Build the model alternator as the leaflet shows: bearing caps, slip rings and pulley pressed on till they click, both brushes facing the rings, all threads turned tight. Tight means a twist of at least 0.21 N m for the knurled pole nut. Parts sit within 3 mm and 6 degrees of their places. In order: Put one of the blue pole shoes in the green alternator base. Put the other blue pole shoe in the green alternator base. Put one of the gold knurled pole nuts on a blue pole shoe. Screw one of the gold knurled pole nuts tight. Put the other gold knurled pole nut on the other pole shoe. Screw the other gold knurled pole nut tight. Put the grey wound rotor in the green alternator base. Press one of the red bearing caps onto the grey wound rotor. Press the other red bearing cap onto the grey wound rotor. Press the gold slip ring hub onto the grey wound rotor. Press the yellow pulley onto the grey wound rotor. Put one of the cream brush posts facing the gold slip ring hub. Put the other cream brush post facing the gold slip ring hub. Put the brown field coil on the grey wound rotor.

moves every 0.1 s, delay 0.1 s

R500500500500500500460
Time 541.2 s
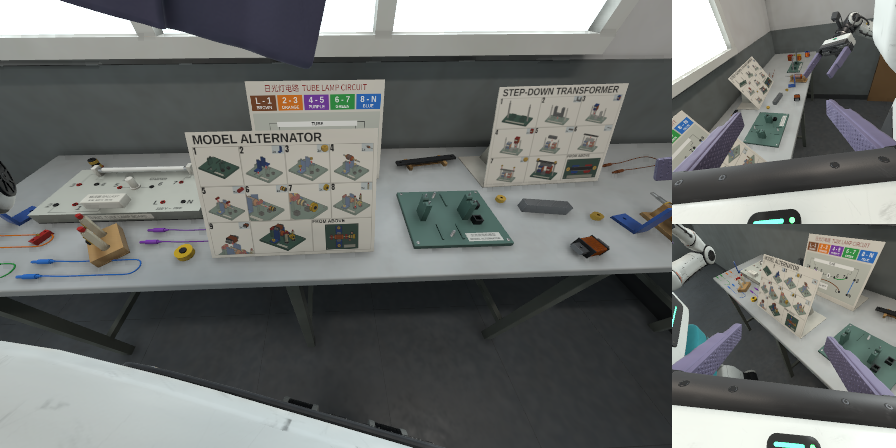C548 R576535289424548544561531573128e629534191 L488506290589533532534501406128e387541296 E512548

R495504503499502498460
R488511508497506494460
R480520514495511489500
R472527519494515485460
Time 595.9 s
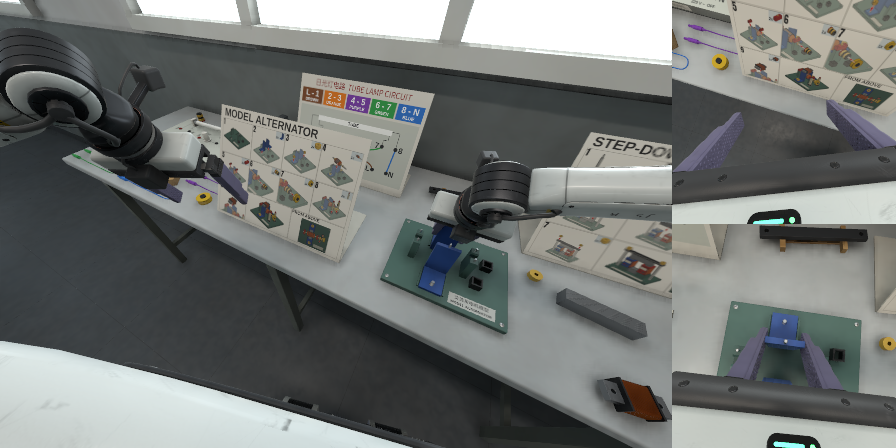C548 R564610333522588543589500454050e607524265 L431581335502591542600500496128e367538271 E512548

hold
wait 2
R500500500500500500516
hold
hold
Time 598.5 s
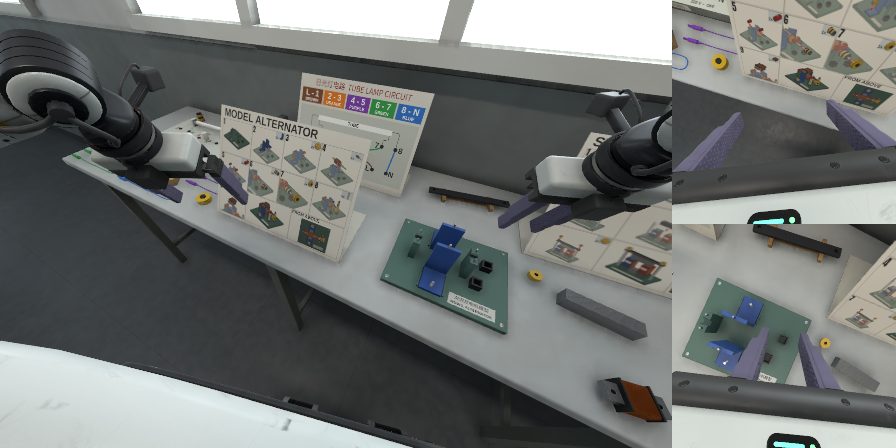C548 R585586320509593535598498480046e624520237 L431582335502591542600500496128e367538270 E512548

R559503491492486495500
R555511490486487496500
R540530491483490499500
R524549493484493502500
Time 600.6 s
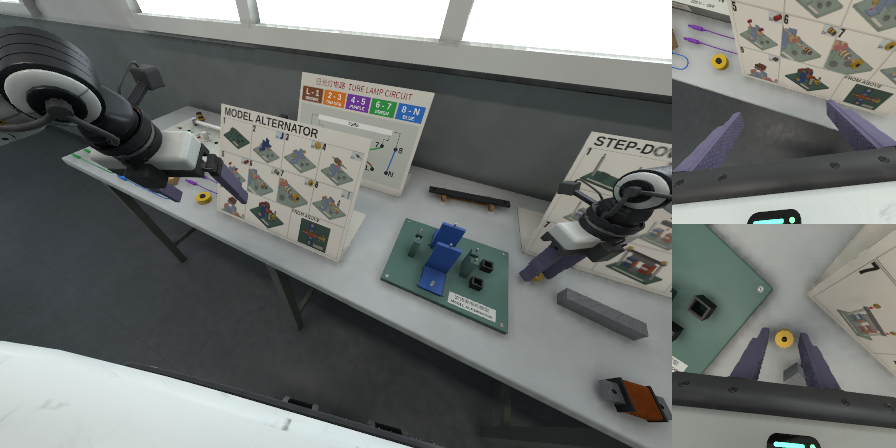C548 R615625313500600501599500512046e624533243 L431581335502591542600500496128e367537271 E512548

R500500500
hold
R500500500500500500460
R500500500500500500460
R500500500500500500460
hold
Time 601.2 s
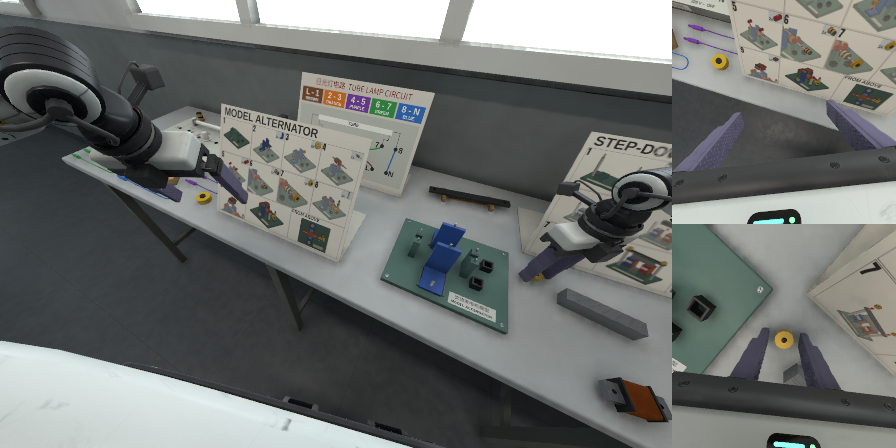C548 R615625313500600501599500512046e624534243 L431581335502591542600500496128e367537271 E512548

R500500500500500500460
R500500500500500501473
hold
hold
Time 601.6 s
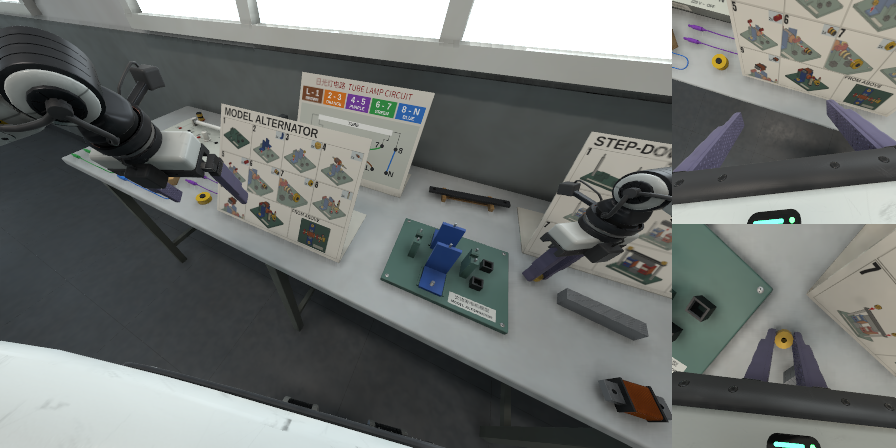C548 R615625313499600501599501512026e624534242 L431581335502591542600500496128e367537271 E512548

hold
hold
R500487500
R500472500500500499500
R500457501503499497500
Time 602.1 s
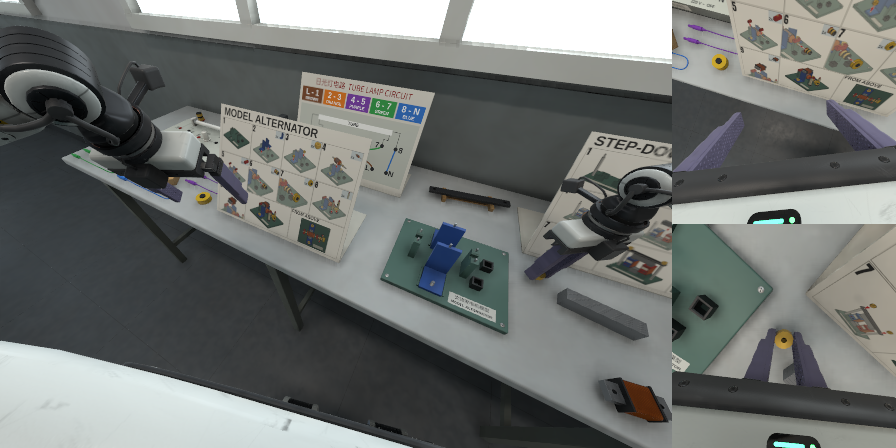C549 R615622313499600501599500512026e624533242 L431581335502591541600500496128e367537270 E512548

R501447502506497496500
R500440502509495494500
R496441502510494493500e504482479
R482448502512490492500e503484480
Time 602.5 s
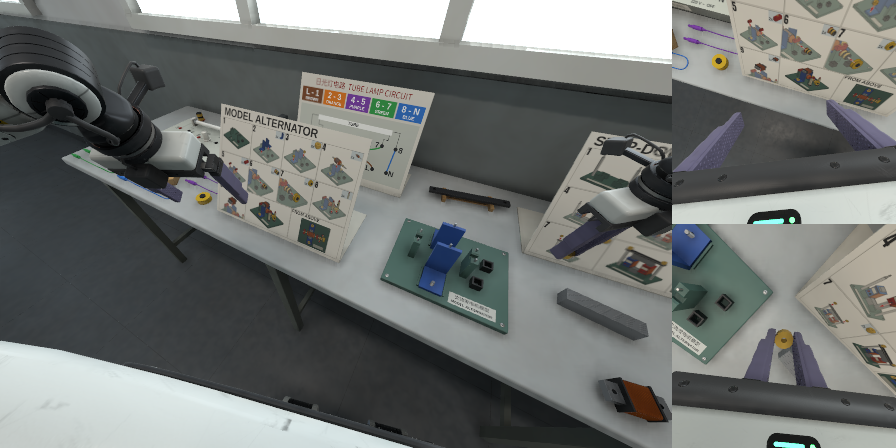C548 R615598314507599512598491517026e627527234 L431581335502591541600500496128e367537271 E512548

R467458501513486491500
R453474499512483492500
R443489498510481493500
R439497497506480495500
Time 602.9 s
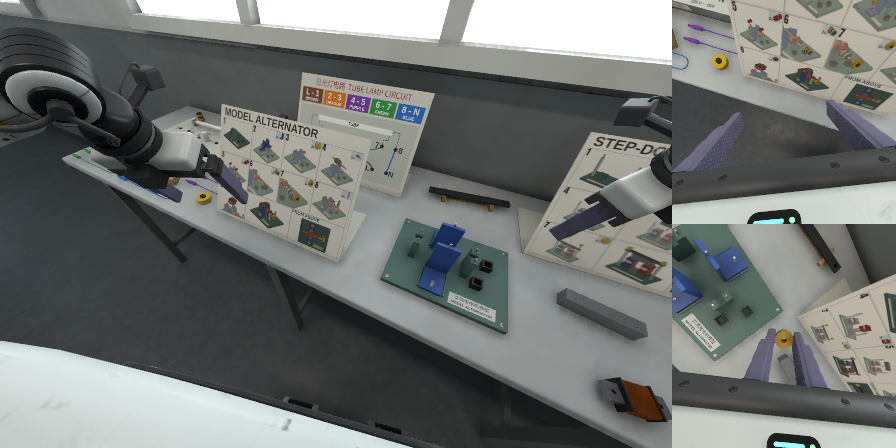C548 R599583314514593533590474535026e628522227 L431581335502591541600500496128e367537271 E512548

R437500495502480498500e492488518
R437501493497480500500
R437503491493480500500
R438510490488481501500
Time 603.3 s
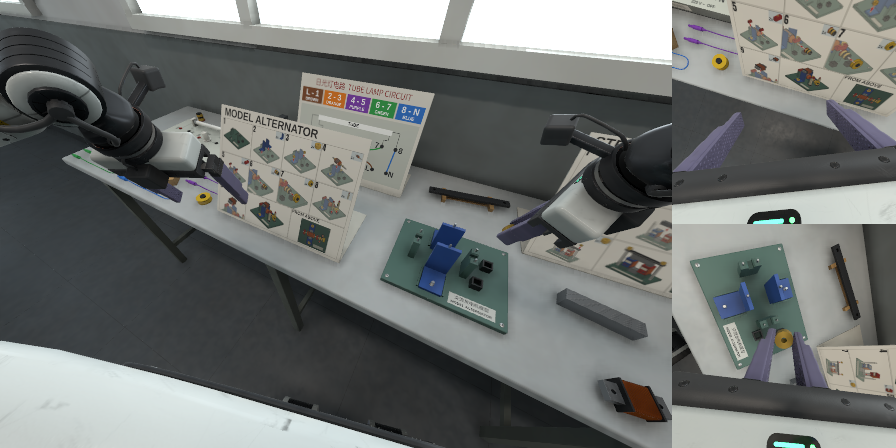C548 R575583312508592538577470556026e624517235 L431581335502591542600500496128e367537271 E512548

R443517490484482501500
R460534491480485501500e474502543
R478549492480489501500e478514537
R492553495485493501500e485521527
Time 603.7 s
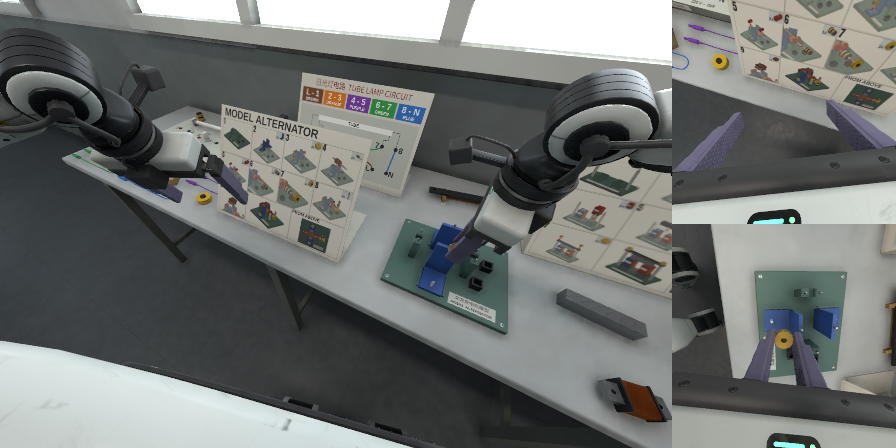C548 R551594307500599513557489581026e613515254 L431582335502591542600500496128e367538271 E512548

R499547497490497500500
R501535498
R500523499499499500500
R500511500
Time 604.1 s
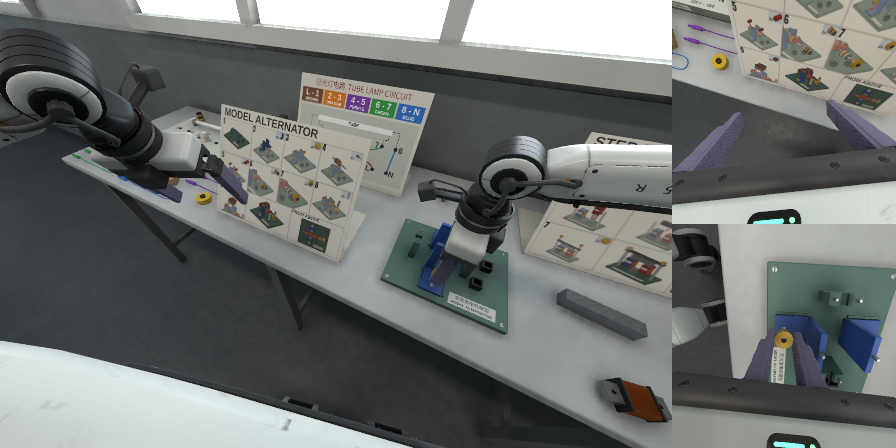C549 R550612306500600500554500584026e608523263 L431582335502591541600500496128e367537270 E512548

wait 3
R500500500
hold
R500501500
R500502500501501500500
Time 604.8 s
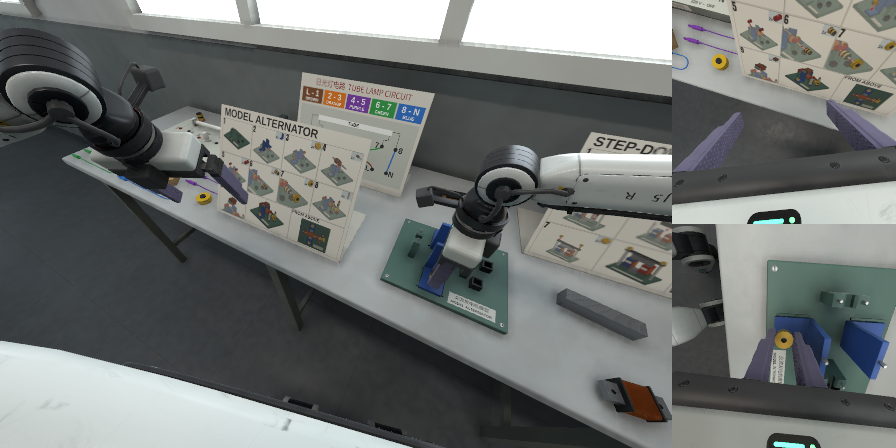C548 R550614306500600500553500585026e608525264 L431581335502591542600500496128e367537271 E512548

R500503500
R500503500
R500503500
R500503500
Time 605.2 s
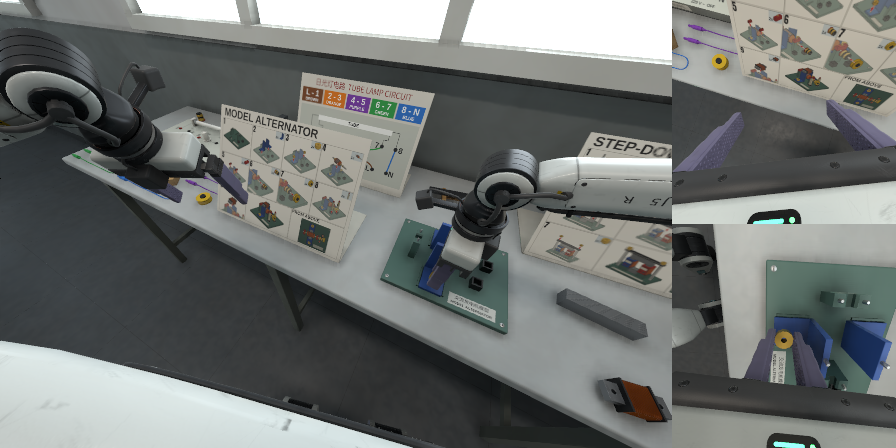C548 R550615306500600501554499584026e608525264 L431581335502591542600500496128e367537271 E512548

R500504500
R500505500
R500505500
R500505500
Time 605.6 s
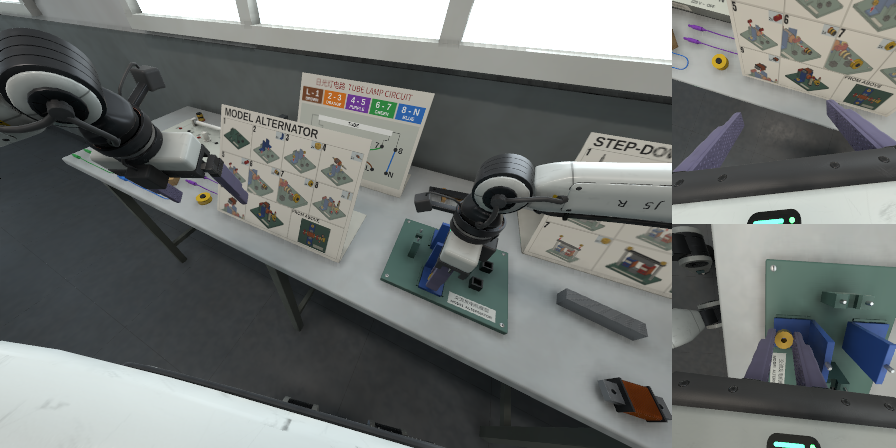C548 R550617306500600501554499584026e608526264 L431581335502591542600500496128e367537271 E512548

R500505500
R500505500
R500505500
R500500500
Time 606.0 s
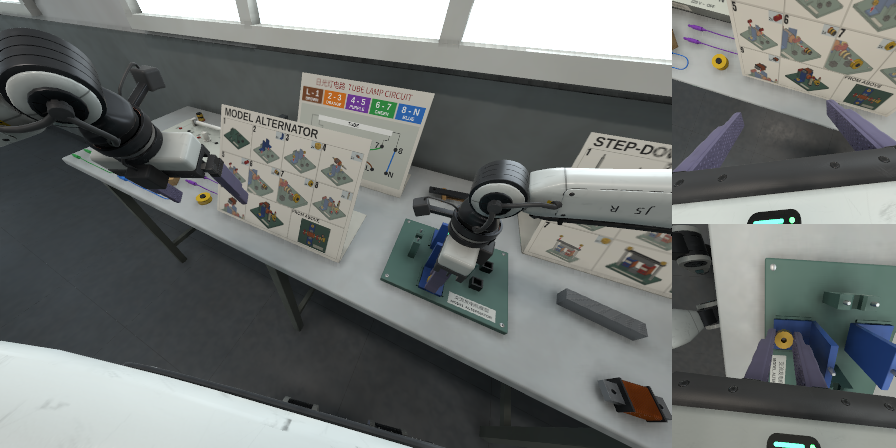C548 R550619306500600501554500584026e608527264 L431581335502591542600500496128e367537271 E512548

hold
hold
hold
hold
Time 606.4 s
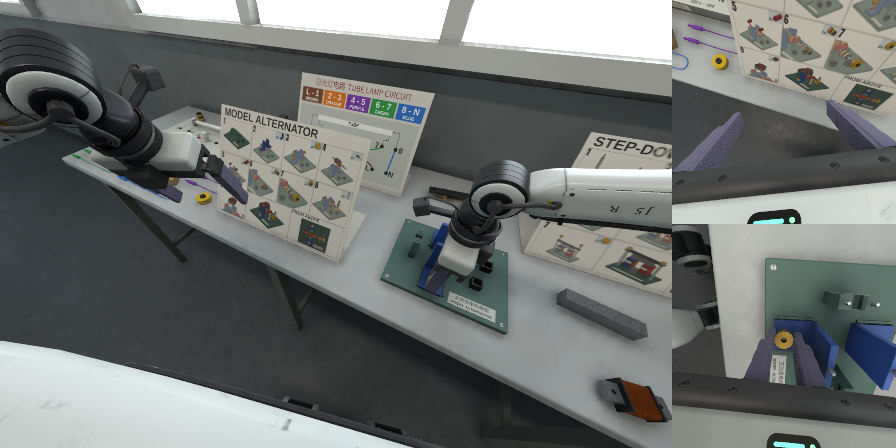C548 R550619306500600501554500584026e608527264 L431582335502591541600500496128e367537271 E512548

hold
R500500500500523501500
R500500500500546501500
R500500500500554501500
R500500500500554501500e499496500
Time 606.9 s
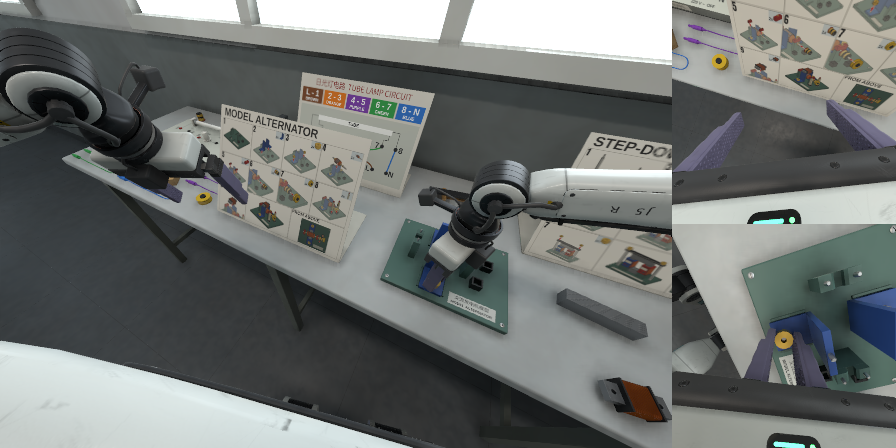C548 R550619306499600501585500553026e608527264 L431581335502591542600500496128e367537271 E512548

R500500500500555501500
R500500500500555501500
R500500500500555502500
R499500500500555502500e499497500
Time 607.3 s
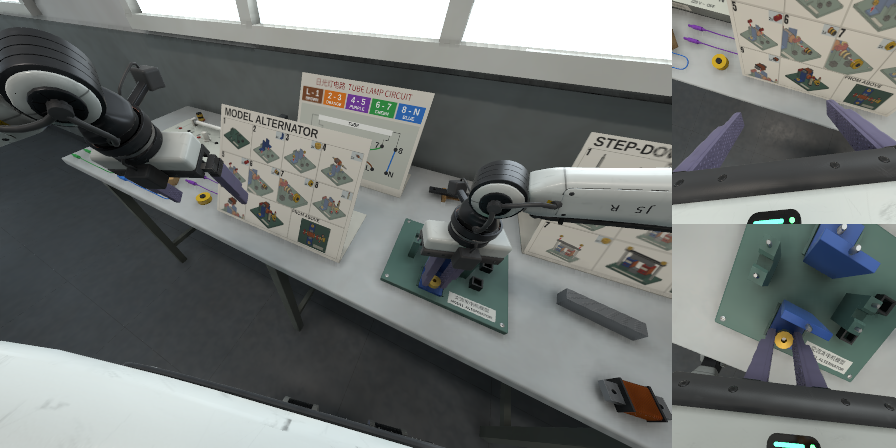C548 R550619306500600501597500474026e608526264 L431581335502591541600500496128e367537271 E512548

R499500500500555502500
R499500500500555502500
R499500500500555502500
R499500500500555501500
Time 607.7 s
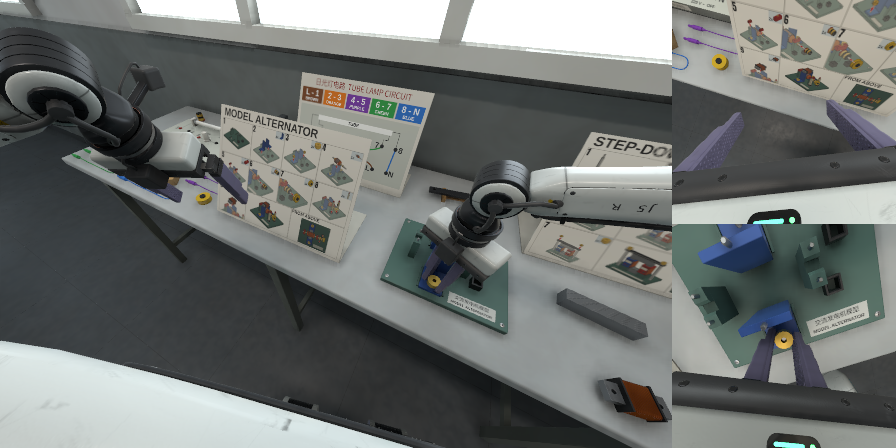C548 R550619306499600501546501411026e608525264 L431581335502591542600500496128e367537271 E512548

R499500500500555501500e498496501
R499500500500551501500
R499500500500532501500
hold
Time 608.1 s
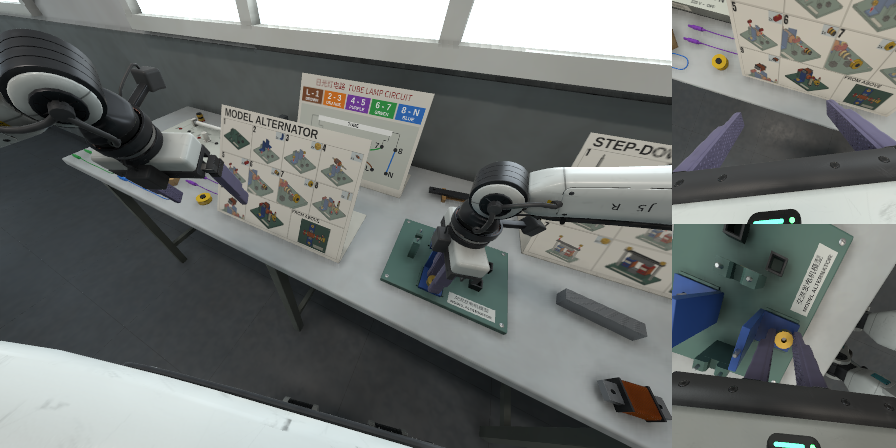C548 R550620306499600501472500404026e607525265 L431582335502591542600500496128e367538271 E512548

hold
hold
R499500501500500500510
R499500501500500500509
hold
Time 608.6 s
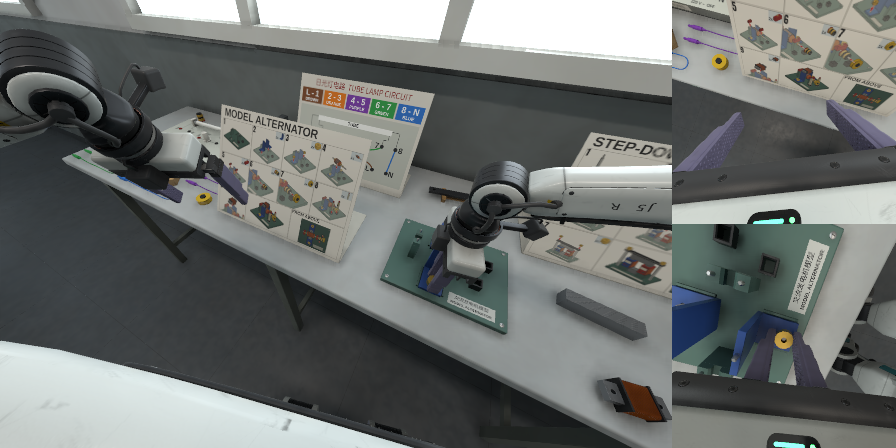C548 R550619306500600501468500405026e607524265 L431582335502591541600500496128e367538271 E512548

hold
hold
hold
R501500499500488500500
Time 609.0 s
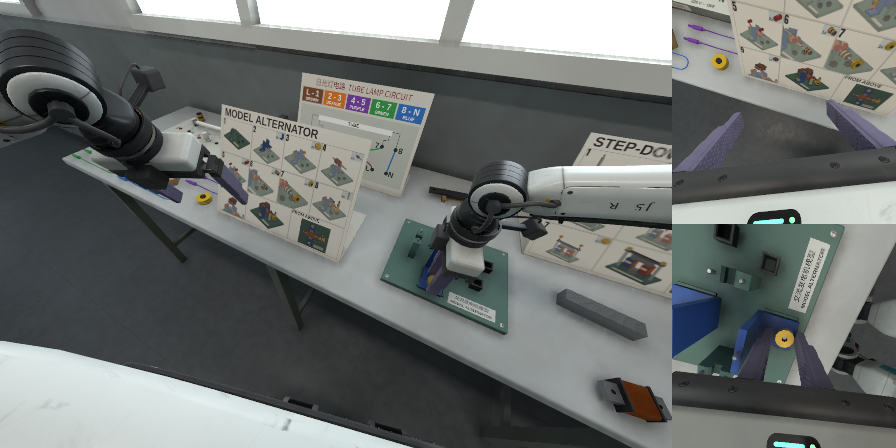C548 R550619306499600501468500405035e607525265 L431582335502591542600500496128e367538271 E512548

R500500499500466500500
R500500500500450499500
R500500501501446499500e500501500
R500500501501446500500
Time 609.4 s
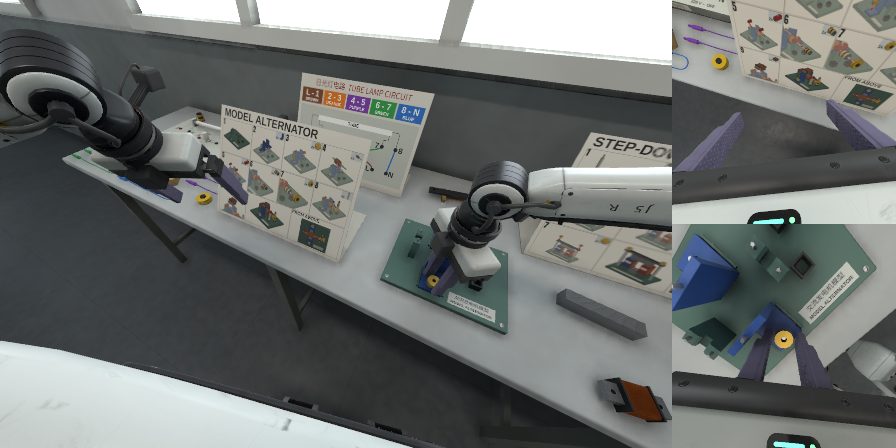C548 R550619306500600501522501402035e607526265 L431582335502591542600500496128e367537270 E512548

R500500500500445500500
R500500500500445499500
R500500500500446499500e500500500
R500500499500446499500
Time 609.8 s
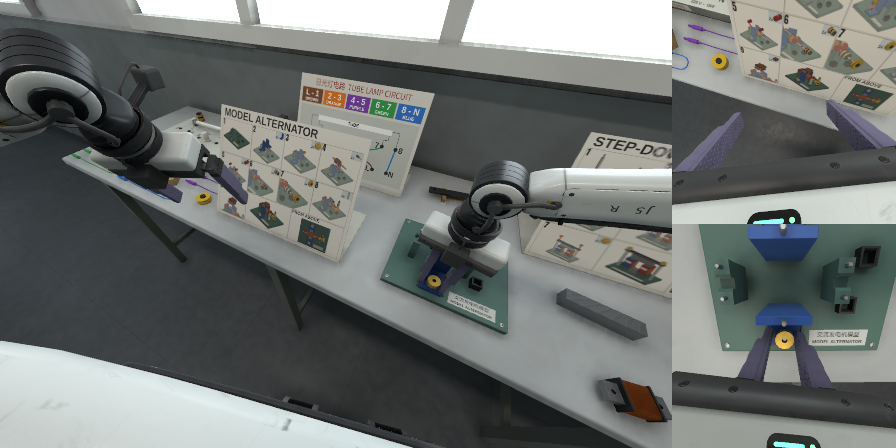C548 R550619306499600501586501449035e608527264 L431581335502591542600500496128e367537271 E512548

R500500500500445499500
R500500500500445500500
R500500500500446500500e501500499
R500500500500446499500
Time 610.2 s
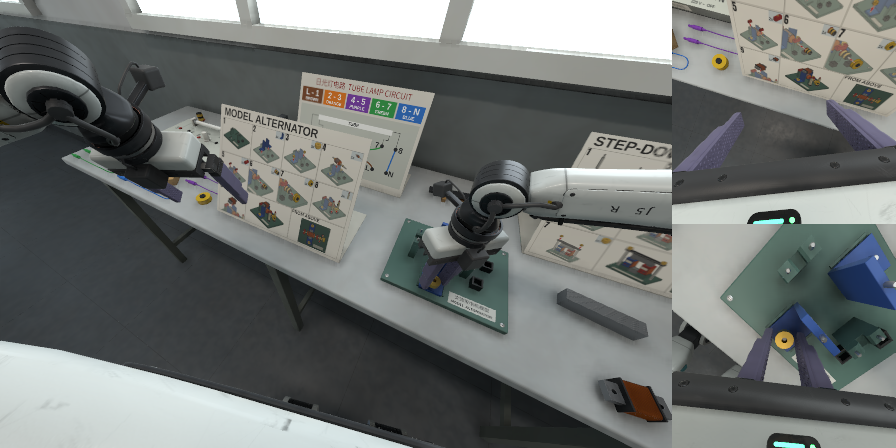C548 R550619306499600501596501529035e608527264 L431581335502591542600500496128e367537271 E512548

R500500500500445499500
R500500500500445500500
R500500500500446500500e501500499
R500500500500446499500
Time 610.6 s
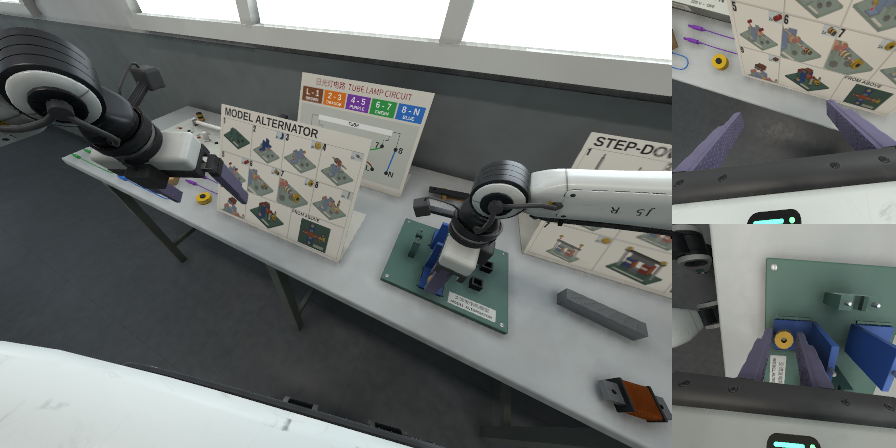C548 R550619306499600501544500590035e608528264 L431581335502591542600500496128e367537271 E512548

R500500500500445499500
R500500500500445499500
R500500500500445500500e500500500
R500500500500446500500
